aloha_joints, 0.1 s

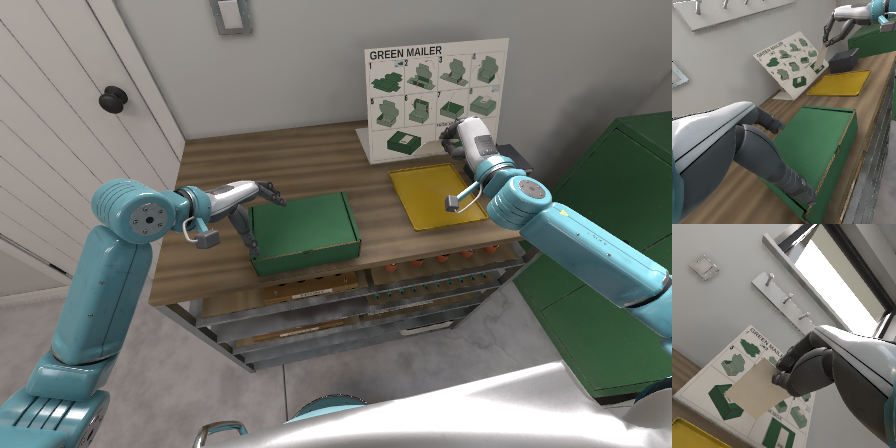R joints 11 53 -19 113 -32 -31 83, 573 -350 192, 81 -2 -58, 58 -2 81, 0, tips 16 41 123, 21 50 125, 3 50 125. L joints 29 18 -25 116 42 -78 15, 462 53 132, -2 -36 -93, -84 51 -18, 96, tips 15 11 123, 21 -102 125, 4 -105 125. Torso joints 357. Base. Camera 125 -15 546, 60 -12 -79, -20 -98 0
[0.503, 0.316, -0.433, 2.032, 0.730, -1.359, 0.256, 1.00, 0.015, 0.011, 0.123, 0.021, -0.102, 0.125, 0.004, -0.105, 0.125, 0.200, 0.931, -0.330, 1.969, -0.553, -0.542, 1.442, 0.00, 0.016, 0.041, 0.123, 0.021, 0.050, 0.125, 0.003, 0.050, 0.125, 0.357, 0.000, 0.000, 0.000]

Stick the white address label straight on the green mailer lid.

[0.503, 0.316, -0.432, 2.033, 0.731, -1.359, 0.256, 1.00, 0.016, 0.010, 0.123, 0.021, -0.104, 0.125, 0.005, -0.105, 0.125, 0.288, 0.836, -0.458, 2.046, -0.548, -0.695, 1.322, 0.00, 0.021, 0.069, 0.108, 0.018, 0.027, 0.113, 0.005, 0.040, 0.119, 0.357, 0.000, 0.000, 0.000]
